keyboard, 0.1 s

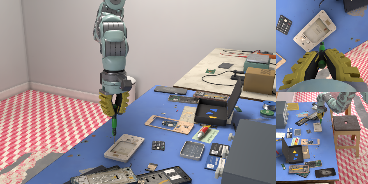R -61 350 820, 0 100 -1, -81 0 -59, 7. Camera 472, 1 33 94, 100 -3 0

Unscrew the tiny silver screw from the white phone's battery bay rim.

> f1 x5
